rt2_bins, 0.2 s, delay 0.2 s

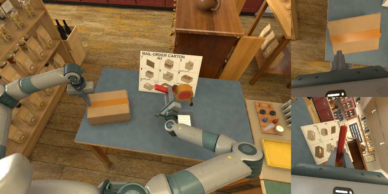R 665 -416 225, 100 0 -6, 5 -48 87, 22. L 581 55 202, -3 0 -100, 13 -99 0, 0. Base. Camera 59 -291 1029, 57 1 -82, 0 -100 -2

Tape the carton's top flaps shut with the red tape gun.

0 119 101 145 168 137 90 255 128 128 128 128 128 128 255 128 128 128
